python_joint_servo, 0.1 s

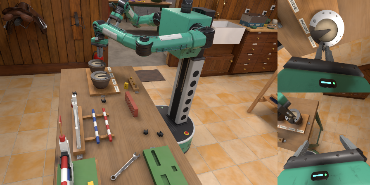R joints -1 72 27 135 -102 89 26, 456 -414 266, 56 12 -82, 20 -98 0, 110. L joints 82 -10 -78 59 76 -96 -64, 626 -169 140, 1 0 -100, 76 -65 1, 12. Torso joints 656. Base. Camera 1030 1105 698, -43 -72 -55, -88 46 9
right.servo_j([-0.018, 1.251, 0.464, 2.361, -1.786, 1.561, 0.446])
right.gripper.move(0.110)
left.servo_j([1.424, -0.167, -1.368, 1.025, 1.322, -1.679, -1.114])
left.gripper.move(0.012)
torso.move(0.656)
base.move(0.000, 0.000, 0.000)

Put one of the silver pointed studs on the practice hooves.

left.servo_j([1.421, -0.168, -1.370, 1.026, 1.320, -1.677, -1.113])
left.gripper.move(0.000)
